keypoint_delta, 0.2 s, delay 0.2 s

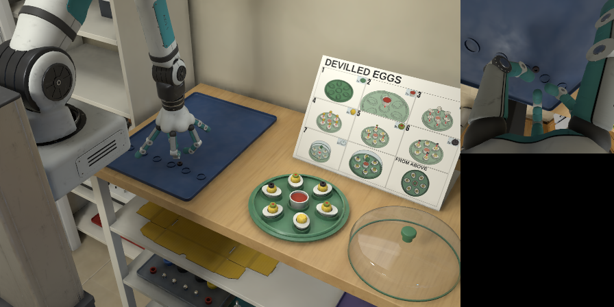R -175 815 1149, 1 100 0, 52 -1 -86, 26, tips 0 -21 132, 112 -37 129, 12 17 132, -12 17 132, -109 -35 133. Base. Camera 867, -2 58 81, 100 4 0

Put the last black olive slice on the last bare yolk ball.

R498503501498500500498500500t500500500i500500500m500499500r500500500l497499496 B500500500
